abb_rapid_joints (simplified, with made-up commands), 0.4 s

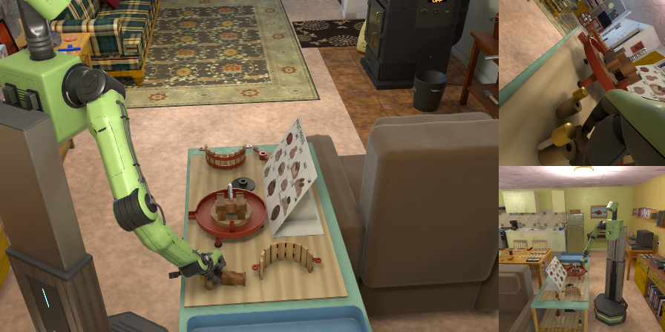R joints -46 39 71 23 10, 143 -455 40, 22 -26 -94, 91 40 11, 10, tips 15 29 124, 15 65 125, 7 44 65, -10 41 57. Torso joints 930. Base. Camera -851 -1123 1292, 72 40 -57, 47 -88 -1
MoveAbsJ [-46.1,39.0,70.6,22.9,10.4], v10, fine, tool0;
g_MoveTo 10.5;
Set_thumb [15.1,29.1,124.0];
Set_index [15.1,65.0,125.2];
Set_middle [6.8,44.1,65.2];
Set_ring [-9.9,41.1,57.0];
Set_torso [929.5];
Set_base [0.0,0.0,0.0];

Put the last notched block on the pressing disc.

MoveAbsJ [-46.5,39.9,71.5,22.5,10.9], v20, fine, tool0;
g_MoveTo 0.0;
Set_thumb [20.7,71.3,102.6];
Set_index [24.0,22.4,101.1];
Set_middle [6.9,45.2,62.2];
Set_ring [-9.9,42.8,55.5];
